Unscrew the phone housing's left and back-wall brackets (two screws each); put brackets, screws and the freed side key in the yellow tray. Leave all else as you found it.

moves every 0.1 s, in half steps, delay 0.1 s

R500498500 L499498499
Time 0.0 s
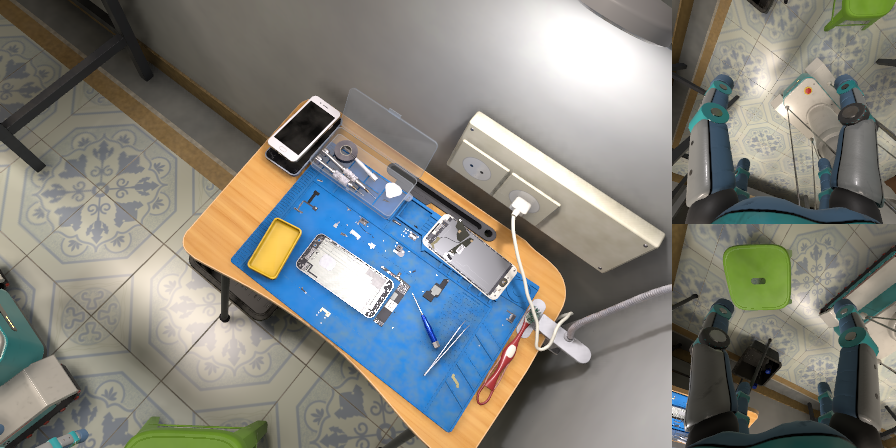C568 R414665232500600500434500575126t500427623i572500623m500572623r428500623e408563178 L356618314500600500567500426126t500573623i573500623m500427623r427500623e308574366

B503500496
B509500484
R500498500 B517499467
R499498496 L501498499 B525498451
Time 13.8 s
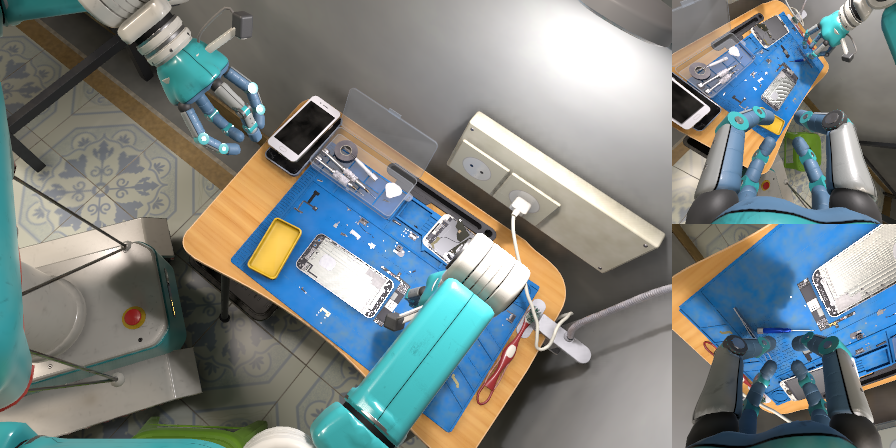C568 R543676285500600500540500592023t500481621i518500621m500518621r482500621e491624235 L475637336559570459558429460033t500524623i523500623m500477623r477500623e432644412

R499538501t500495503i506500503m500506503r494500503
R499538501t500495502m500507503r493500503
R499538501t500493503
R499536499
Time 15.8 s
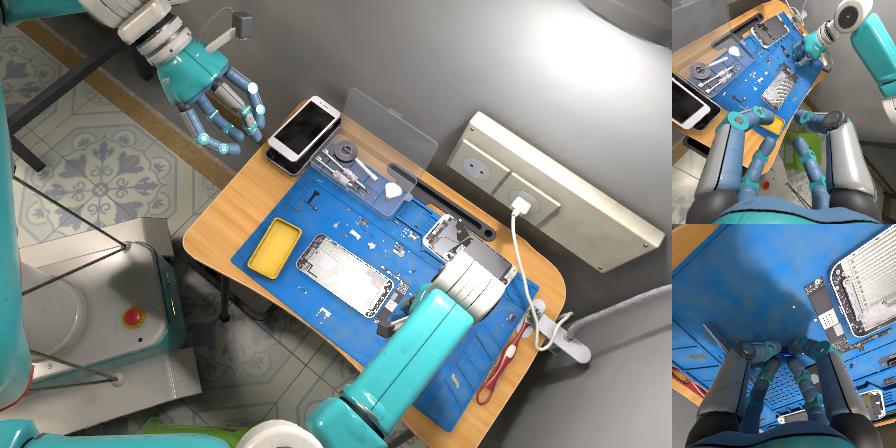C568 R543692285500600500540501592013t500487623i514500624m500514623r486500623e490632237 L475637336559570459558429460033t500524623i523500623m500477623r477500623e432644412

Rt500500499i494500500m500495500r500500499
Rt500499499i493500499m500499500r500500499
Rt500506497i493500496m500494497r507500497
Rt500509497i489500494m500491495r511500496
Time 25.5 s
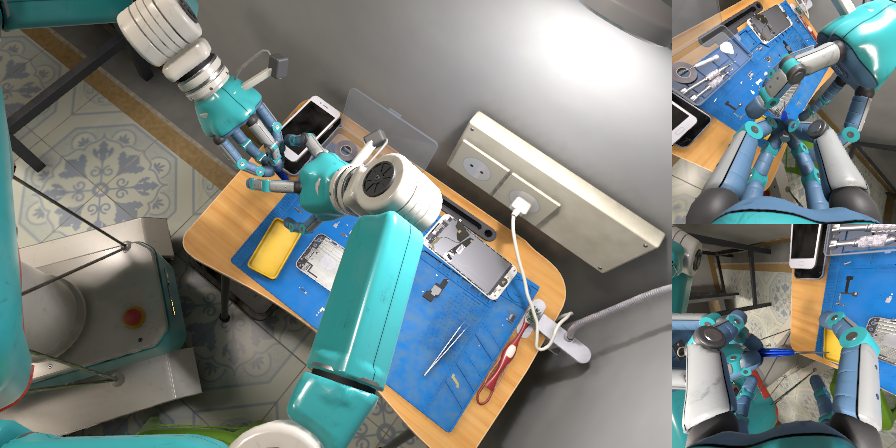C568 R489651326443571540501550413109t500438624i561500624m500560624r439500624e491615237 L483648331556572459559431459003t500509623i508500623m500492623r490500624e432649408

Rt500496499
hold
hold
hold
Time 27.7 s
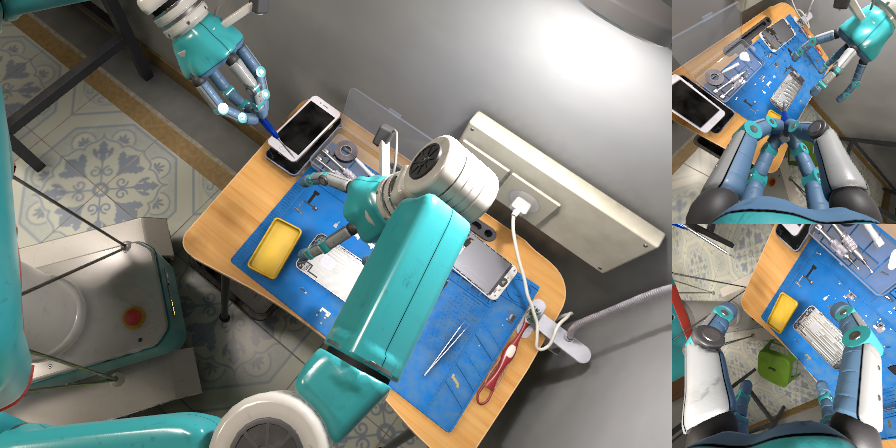C568 R507651310455588513565543437123t500431623i568500623m500568623r432500623e491611244 L478635344556572459559431459004t500509623i508500623m500492623r490500623e428643417

R517510480504468480500 Li489501494m499512493r513501493
R515516484502468482500 Li489501494m499512493r513501493
R512524486502468482500 Li489501494m499512493r513501493
R511532488504468483500e501504489 Li489501494m499511493r513501493
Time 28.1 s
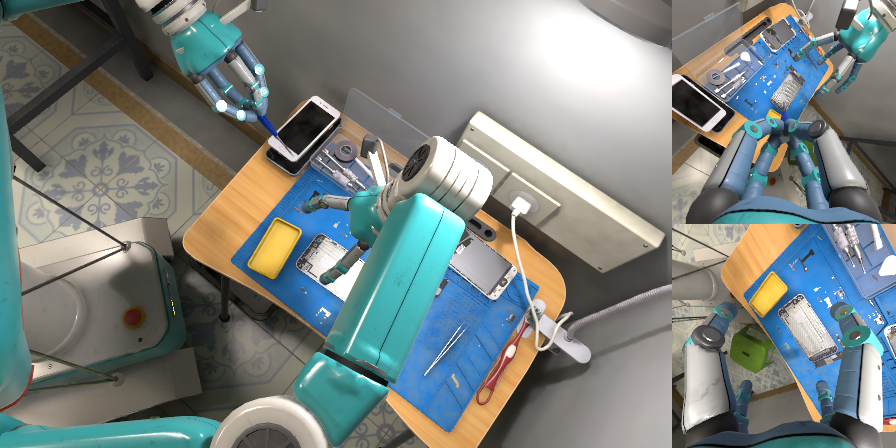C568 R510654306465594505584533456123t500431623i568500623m500568623r432500623e491611242 L477635344556572459559431459003t500509623i508500623m500492623r490500623e428642417

R509540486504468483500 Li489501494m499511493r513501493
R506546489504468480500 Li489501494m499511494r513501493
R505552490504468480500 Li489501494m499512494r513501493
R505554493502470482500 Li489501494m499512494r513501493
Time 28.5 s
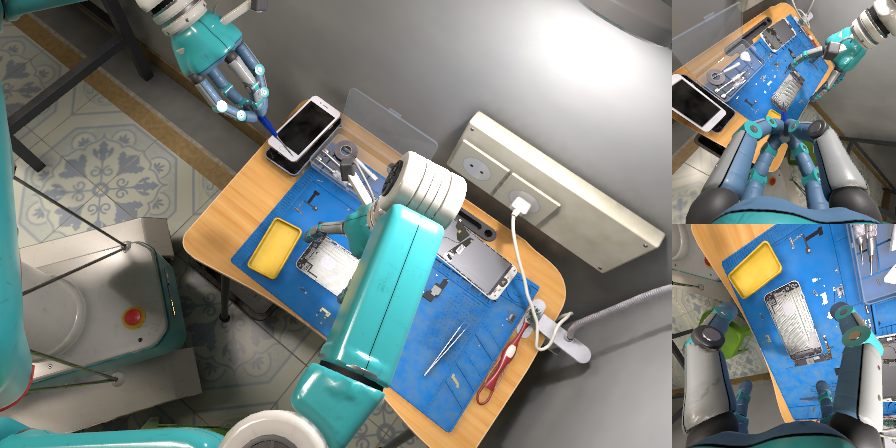C568 R513664304478597501595522479123t500431623i568500623m500568623r432500623e491613240 L477635344556572459559431459004t500509623i508500623m500491623r490500623e428643417

R506554492502470482500 Li489501494m499512494r513501493
R505554490505468482500 Li489501494m499512493r513501493
R505550490504470483500 Li489501494m499512493r513501493
R503544492502474485500 Li489501494m498512493r513501493
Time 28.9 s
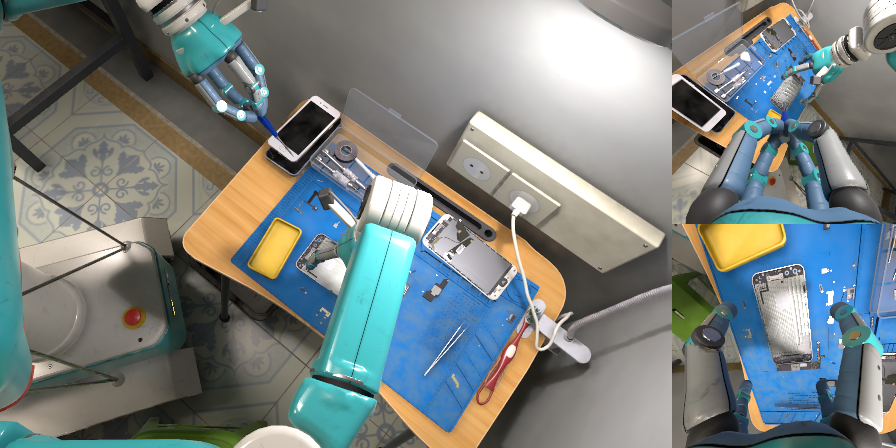C568 R514676302491600499600509502123t500431623i568500623m500568623r432500623e491618236 L477635344556572459559431459003t500509623i508500623m500492623r490500623e428643417

R502534496502478487500e499508490 Li489501494m498511494r513501493
R502524496503484492500 Li489501494m498511494r513501493
R501512499500492494500 Li489501494m498511494r513501493
R500504497500498497500 Li489501494m498511494r513501493
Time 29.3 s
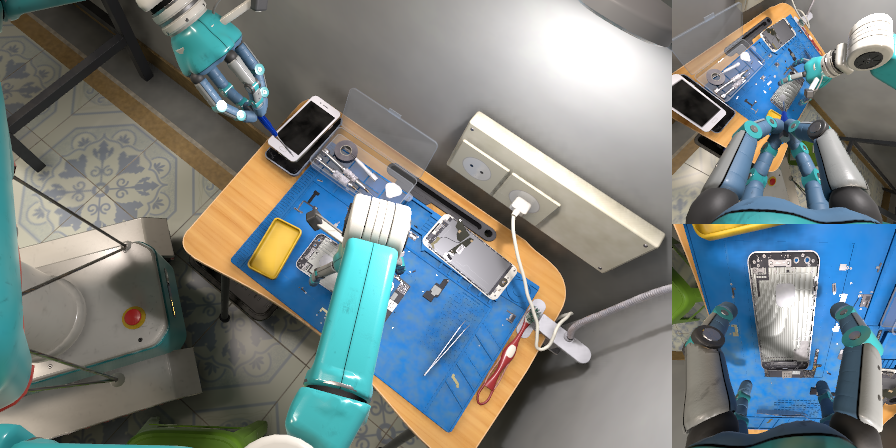C568 R515684301499600500599501516123t500431623i568500623m500568623r432500623e491620234 L477635344556572459559431459003t500509623i508500623m500492623r490500623e428642417

Li489501494m498511494r513501493
Li489501494m498511494r513501493
Li489501494m498511494r513501493
Lt500491495i489501494m498511494r513501493
Li489501495m498511494r513501493
R499500501 Li489501495m498511494r513501493
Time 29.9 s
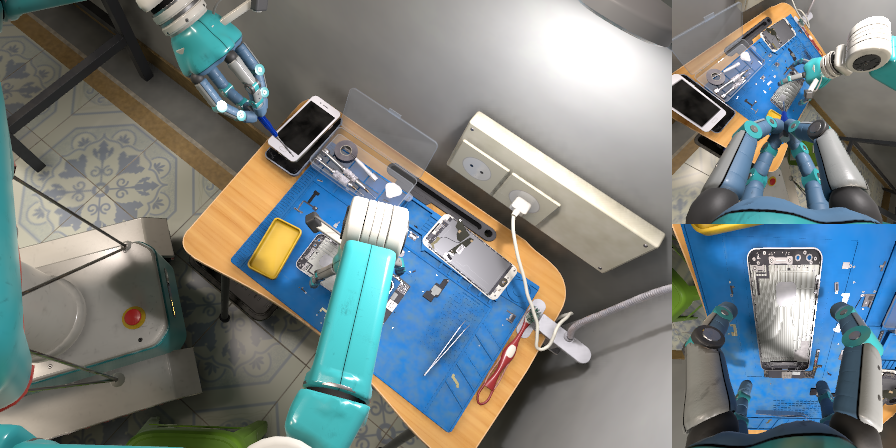C568 R516684301500600500599500517123t500431623i568500623m500568623r432500623e491620233 L477635344556572459559431459003t500509623i508500623m500492623r490500623e428643417

R499506501 Li489501494m498511494r513501493
R499512501 Li489501494m498512494r513501493
R499518501 Li489501494m498512494r513501493
R499522501 Li489501494m498512493r513501493
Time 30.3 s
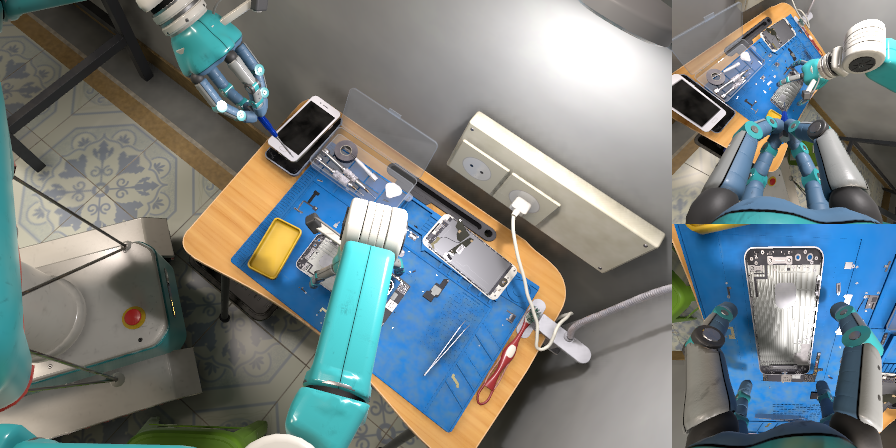C568 R515686301500600500599500517123t500431623i568500623m500568623r432500623e491621234 L477635344556572459559431459004t500509623i508500623m500491623r490500624e428643417

R499520501 Li489501494m498512493r513501493
R499516501 Li489501494m498512493r513501493
R500510500 Li489501494m498511493r513501493
R500506500 Li489501494m498511493r513501493
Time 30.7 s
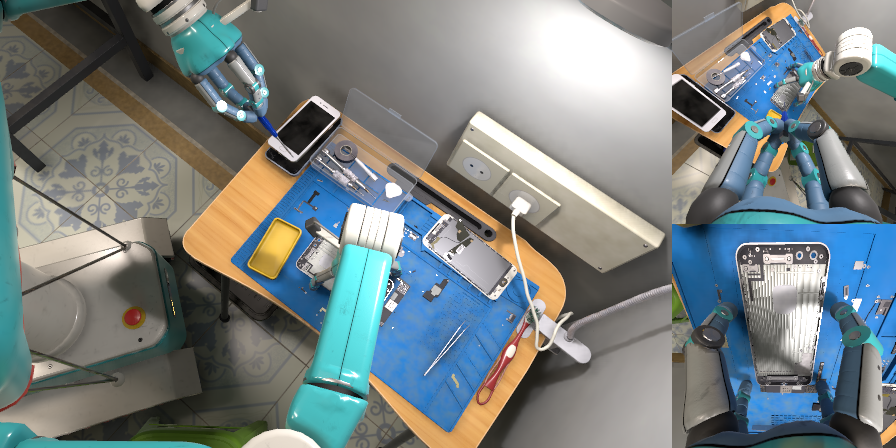C568 R515691302500600500599500517123t500431623i568500623m500568623r432500623e491624234 L477635344556572459559431459003t500509623i508500623m500492623r490500623e428643417

Li489501494m498511494r513501493
Li489501494m498512494r513501493
Li489501494m498512494r513501493
Li489501494m498512494r513501493
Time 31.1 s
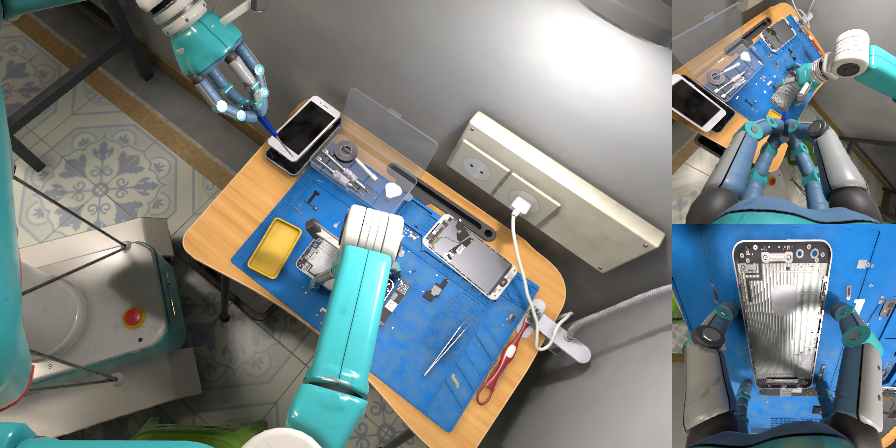C568 R515692302500600500599500517123t500431623i568500623m500568623r432500623e491625235 L477635344556572459559431459004t500509623i508500623m500491623r490500623e428643417

Rt500507500i494500500m500494500r505500500 Li489501494m498512493r513501493
Rt500513500i488500500m500487500r511500500 Li489501494m498512493r513501493
Rt500512500i488500500r511500500 Li489501494m498512493r513501493
Rt500505500i489500500m500488500r510500499 Li489501494m498511494r513501493
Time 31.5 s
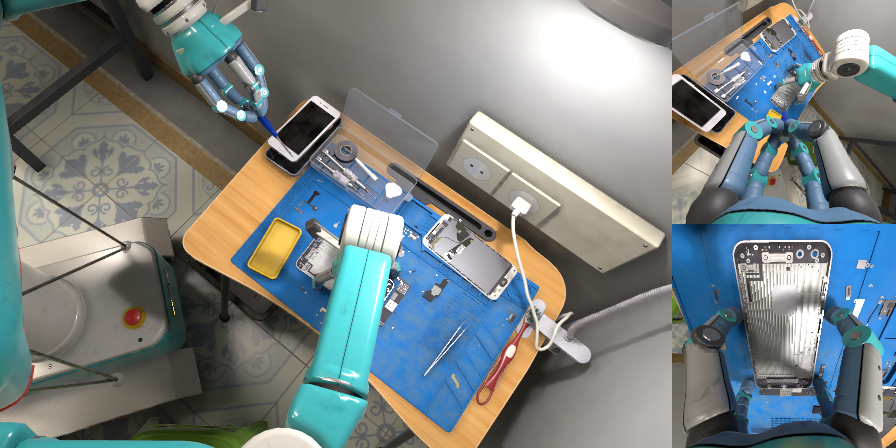C568 R515692302500600500599500517107t500440623i561500623m500560623r439500624e491625235 L477635344556572459559431459003t500509623i508500623m500492623r490500623e428643417

Rt500498501i495500501m500494501r504500501 Li489501494m498511494r513501493
Rt500503501i490500501m500489501r510500501 Li489501494m498511494r513501493
Rt500507501i488500501m500488501r512500501 Li489501494m498511494r513501493
Rt500509500i487500500m500486500r514500500 Li489501494m498511494r513501493
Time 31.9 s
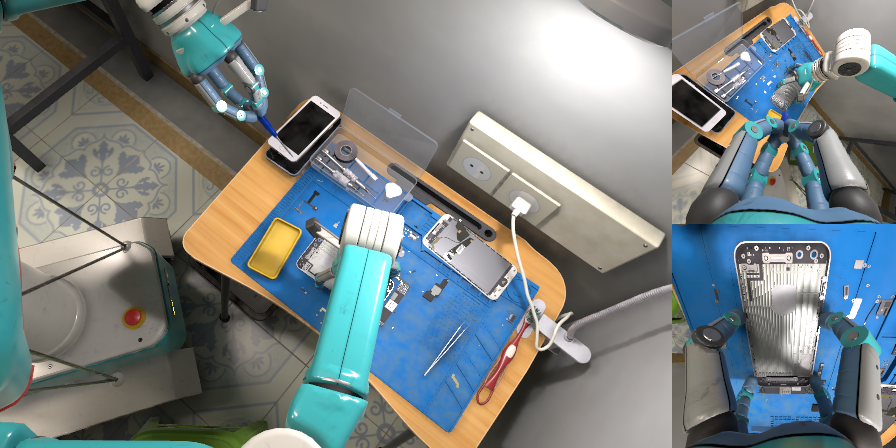C568 R516691302500600500599500517099t500442624i554500624m500554623r444500624e491624235 L477635344556572459559431459003t500509623i508500623m500492623r490500623e428643417

Rt500508500i487500500m500485500r515500500 Li489501494m498511494r513501493
Rt500508500i485500499m500484499r516500500 Li489501494m498511494r513501493
Rt500509500i484500499m500482499r518500500 L500496500i489501494m498511494r513501493
Rt500510500i482500499m500481499r520500499 Li489501494m498511494r513501493
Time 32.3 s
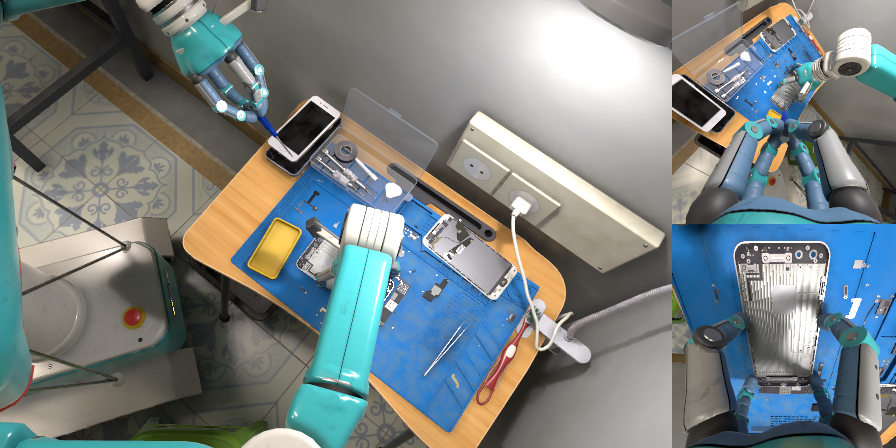C568 R516691302500600500599500516096t500445624i553500624m500554623r444500624e491624235 L477635344556572459559431459003t500509623i508500623m500492623r490500623e428643417

Rt500511500i480500499m500479499r521500499 Li489501494m498511494r513501493
Rt500512500i479500498m500477498r523500499 Li489501494m498511494r513501493
Rt500513500i477500498m500476498r524500499 Li489501494m498511494r513501493
Rt500514500i476500498m500474498r526500499 Li489501494m498511494r513501493
Rt500515500i474500497m500473497r528500498 Li489501494m498511494r513501493
Rt500516500i473500497m500471497r529500498 Li489502494m498511494r513501493
Li489502494m498511494r513501493
Li489502494m498511494r513502493
Li489502494m498511494r513502493
Li489502494m498511494r513502493
R497498497 Li489502494m498511494r513502493
R497492497 Li489502494m498511494r513502493
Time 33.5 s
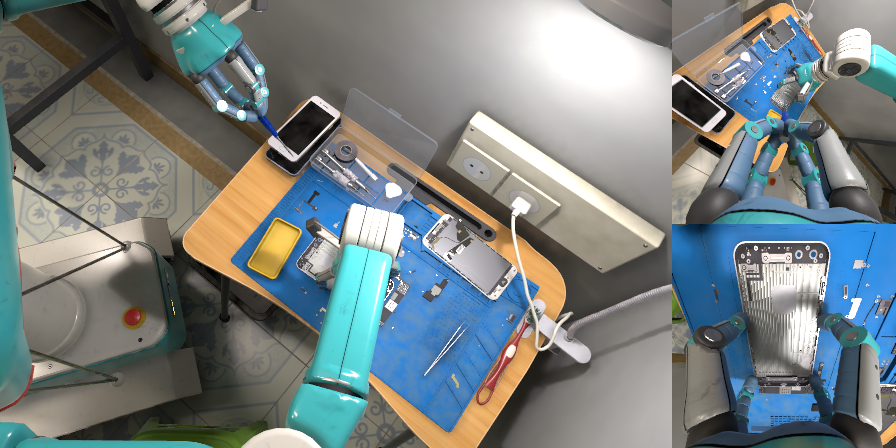C568 R516691302500600500599500516096t500445624i553500624m500554623r444500624e491624235 L478635344556572459559431459003t500509623i508500623m500492623r490500623e428642417

R499482499 Li489502494m498511494r513502493
R499474501 Li489502494m498511494r513502493
R500470500 Li489502494m498511494r513502493
R500474500 Li489502494m498511494r513502493
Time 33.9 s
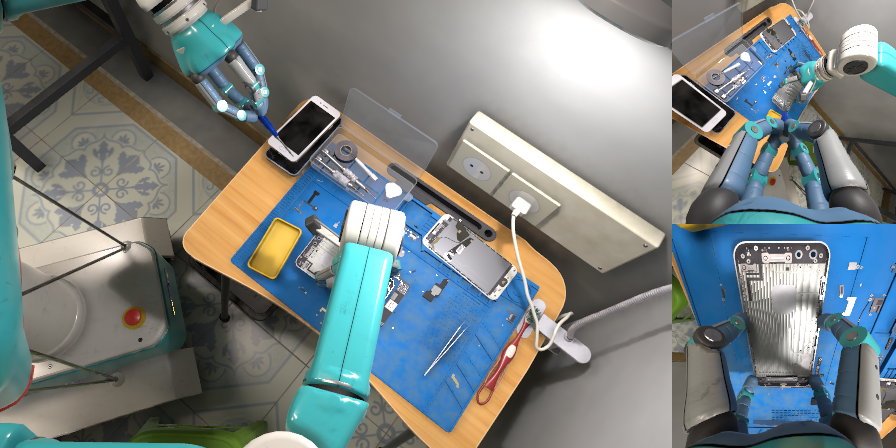C568 R515688302500600500599500517096t500445624i553500624m500554623r444500624e491623234 L478635344556572459559431459003t500509623i508500623m500492623r490500623e428642417

R500482500 Li489502494m498511494r513502494
Li489502494m498511494r513502494
Li489502494m498511494r513502493
Li489502494m498511494r513502493
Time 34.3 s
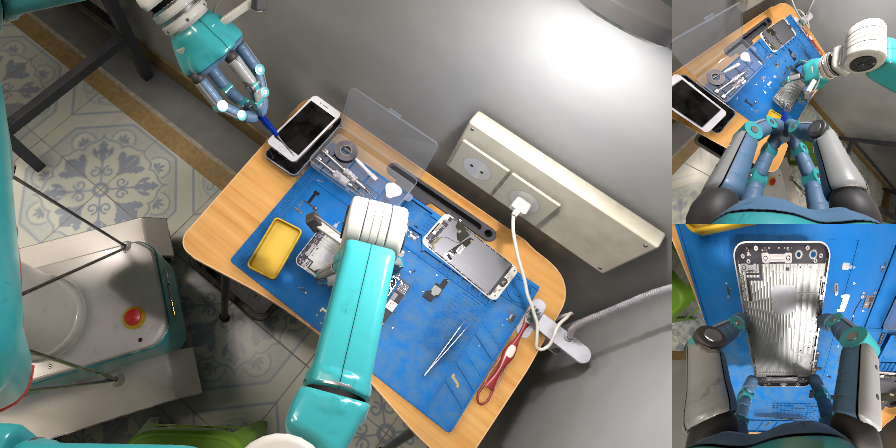C568 R516685301500600500599500517096t500445624i553500624m500554623r444500624e491622234 L478635344556572459559431459004t500509623i508500623m500491623r490500624e428642417

Li489502494m498511494r513502493
Li489502494m498511494r513502493
R497490500 Li489502494m498511494r513502493
R497468500 Li489502494m498511494r513502493
R499450501500506503500 Li489502494m498511494r513502493
R497454500498518510500 Li489502494m498511494r513502493
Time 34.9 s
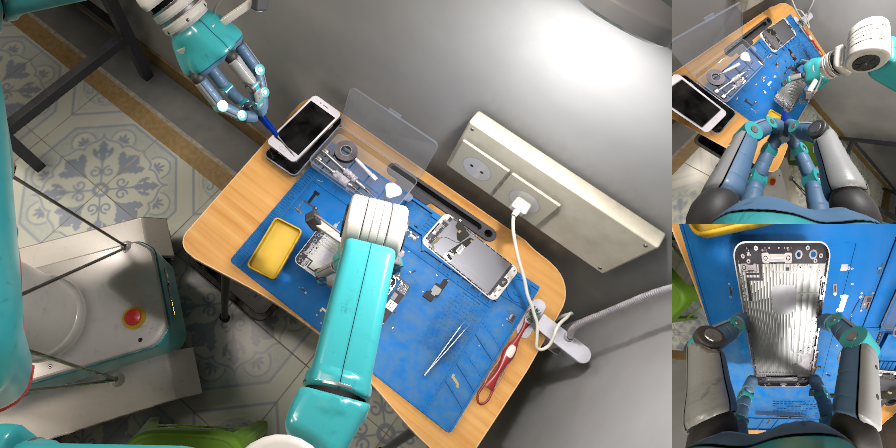C568 R515683302500600500599500517096t500445624i553500624m500554623r444500624e491620234 L478635344556572459559431459004t500509623i508500623m500491623r490500624e428642417

R494470500496530514500e501484513 Li489502494m498511494r513502493
R493480501495534515500 Li489502494m498511494r513502493
R494484503495534515500 Li489502494m498511494r513502493
R494486503498534515500 Li489502494m498511494r513502493
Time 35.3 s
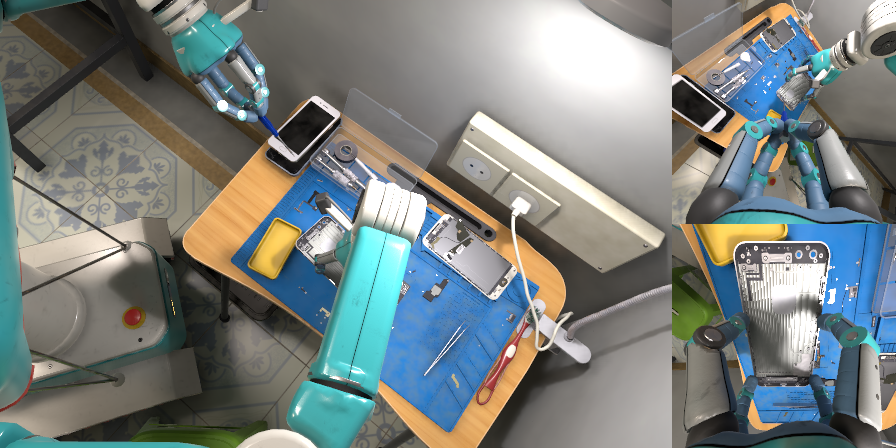C568 R514676302491600499600509498096t500445624i553500624m500554623r444500624e491617236 L478635344556572459559431459004t500509623i508500623m500491623r490500624e428642417

R493486501498534515500 Li489502494m498511494r514502493
R493484498495536515500 Li489502494m498511494r514502493
R494484500495534515500 Li489502494m498511494r514502493
R494484503496534514500 Li489502494m498511494r514502493
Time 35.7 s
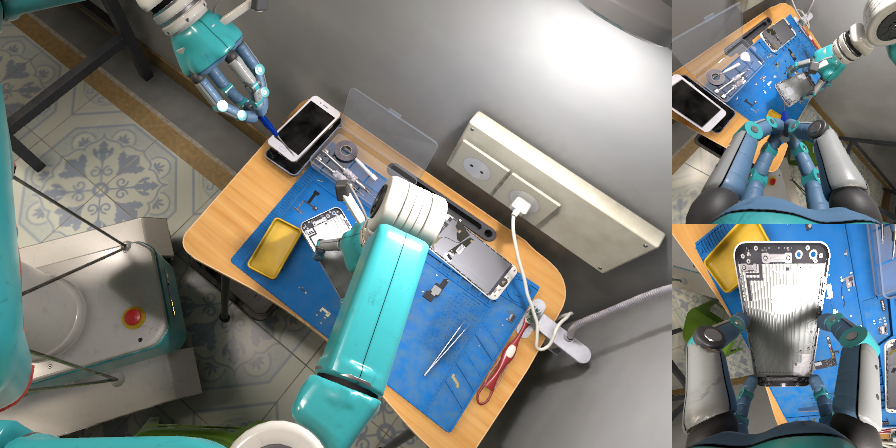C568 R513673302479598500594520472096t500445624i553500624m500554623r444500624e491617237 L478635344556572459559431459004t500509623i508500623m500491623r490500624e428642417

R493486501498534515500 Li489502494m498511494r514502492
R493486501496534517500 Li489502494m498511494r514502492
R494486500495534515500 Li489502494m498511494r514502492
R493486501496534514500 Li489502494m498511494r514502493
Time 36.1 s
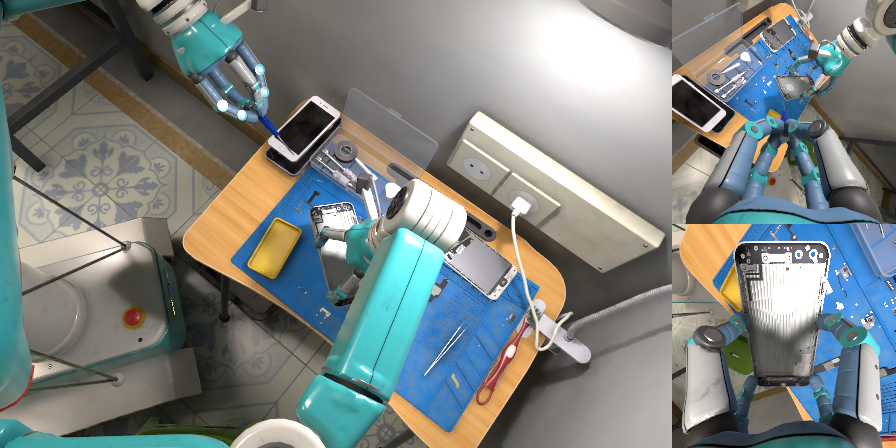C568 R511671302468595504581530449096t500445624i553500624m500554623r444500624e491618238 L478635344556572459559431459004t500509623i508500623m500491623r490500624e428642417

R492486500498534515500 L504496499i489502494m498511494r514502493
R494486500496536517500e499496493 L522494494499502501500i489502494m498511494r514502492
R494486500495536515500 L545492487496504501500i489502494m498511494r514502492
R493484501496534514500 L567490482494504500500i489502494m498511494r514502492
